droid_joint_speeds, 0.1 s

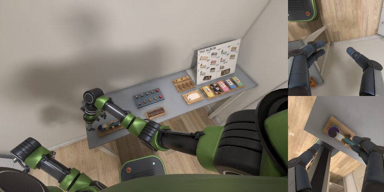R joints -44 26 75 41 -100 94, 420 206 157, 1 0 -100, 74 -67 0, 75, tips 0 -47 145, 12 45 146, -12 45 147. L joints 47 -13 121 -23 -74 -145, 291 504 143, 0 0 -100, 14 99 0, 50, tips 0 34 145, 12 -33 147, -12 -33 147. Torso joints 782. Base. Camera 99 -12 922, 50 -12 -86, -22 -98 0

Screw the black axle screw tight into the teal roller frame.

[0.32, -0.35, 0.74, 0.05, -0.17, 0.36, 0.41, 0.000, 0.000, 0.000, 0.000, 0.000, 0.000, 0.000, 0.000, 0.000, 0.00, 0.00, 0.00, 0.00, 0.00, 0.00, 0.60, 0.000, 0.000, 0.000, 0.000, 0.000, 0.000, 0.000, 0.000, 0.000, 0.000, 0.000, 0.000, 0.00]
